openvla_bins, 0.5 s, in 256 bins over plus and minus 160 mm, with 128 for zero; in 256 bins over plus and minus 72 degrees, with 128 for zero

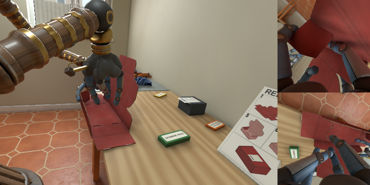R -125 24 590, -5 84 54, 3 -54 84, 0, tips 0 28 161, 33 5 190, -1 36 190, -38 4 191. L -231 26 895, 36 75 -55, -31 66 69, 48, tips 0 34 187, 104 0 178, 0 -34 132, -85 -5 179. Base. Camera 380, 10 -94 -31

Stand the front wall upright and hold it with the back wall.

128 128 128 128 128 128 18 128 104 143 129 124 86 129 127 84 132 125 83 128 128 128 128 128 128 69 128 128 128 128 128 128 128 128 128 128 128 128 128 128 128
